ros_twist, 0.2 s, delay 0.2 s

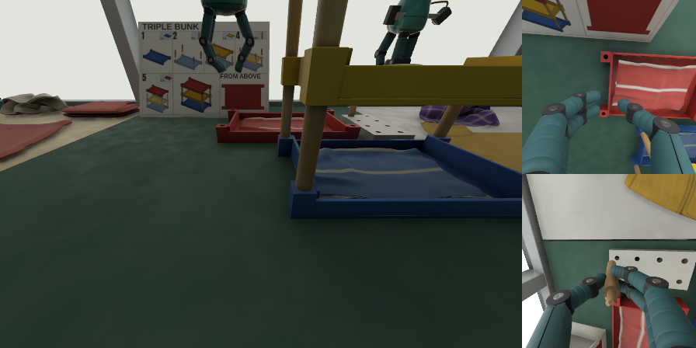R 714 -317 125, 23 0 -97, -97 -3 -23, 5, tips 0 -11 144, 12 9 145, -12 13 146. L 656 73 149, 0 0 -100, 0 -100 0, 24, tips 0 21 146, 12 -20 147, -12 -20 147. Base. Head 0 32. Camera 188 0 147, 85 0 -53, 0 -100 0

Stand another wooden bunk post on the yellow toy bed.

right_twist: {linear: {x: -0.128, y: -0.014, z: 0.169}, angular: {x: -0.01, y: 0.01, z: 0.36}}
right_gripper: {position: 0.000}
right_thumb: {thumb_x: 0.000, thumb_y: -0.020, thumb_z: 0.010}
right_index: {index_x: 0.000, index_y: 0.015, index_z: 0.005}
right_middle: {middle_x: 0.000, middle_y: 0.020, middle_z: 0.005}
left_twist: {linear: {x: 0.000, y: 0.000, z: 0.000}, angular: {x: 0.00, y: 0.00, z: 0.00}}
left_gripper: {position: 0.024}
left_thumb: {thumb_x: 0.000, thumb_y: 0.000, thumb_z: 0.000}
left_index: {index_x: 0.000, index_y: 0.000, index_z: 0.000}
left_middle: {middle_x: 0.000, middle_y: 0.000, middle_z: 0.000}
cmd_vel: {linear: {x: 0.000, y: 0.000}, angular: {z: 0.00}}
head: {pan: 0.00, tilt: 0.00}
